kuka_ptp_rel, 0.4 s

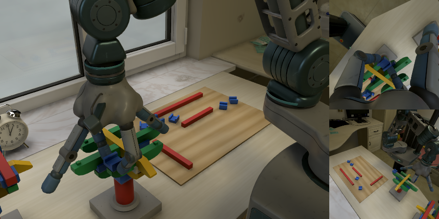R joints 18 -89 22 93 -1 65 72, 346 334 209, -1 0 -100, 100 0 -1, 30, tips 0 -25 157, 120 0 142, 0 24 157, -120 0 142. Torso joints 590. Base. Camera -33 565 568, 63 -59 -51, -68 -73 1

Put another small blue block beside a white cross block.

PTP_REL {A1 -0.12, A2 0.12, A3 -0.62, A4 -0.82, A5 -0.05, A6 1.43, A7 0.06}
GRIP(34.3)
SET_thumb({thumb_x 0.0, thumb_y -1.3, thumb_z 0.1})
SET_index({index_x 1.9, index_y 0.0, index_z -2.2})
SET_middle({middle_x 0.0, middle_y 1.9, middle_z 0.1})
SET_ring({ring_x -1.9, ring_y 0.0, ring_z -2.3})
SET_torso({t1 -1.9})
